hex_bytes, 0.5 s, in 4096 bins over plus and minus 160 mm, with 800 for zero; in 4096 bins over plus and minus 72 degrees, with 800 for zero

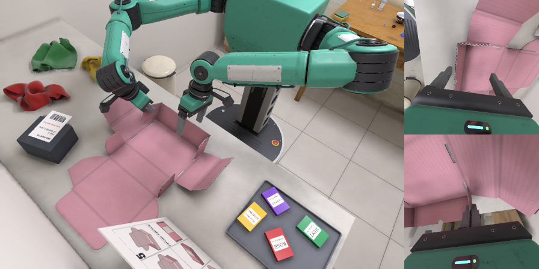R -140 668 619, 37 88 28, -69 6 72, 2. L 2 633 523, -18 97 -16, -61 -24 -76, 92. Base. Camera 737, 5 79 61, 100 -6 0

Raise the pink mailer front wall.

805802801800800800FF58156919B872483180929E800800800
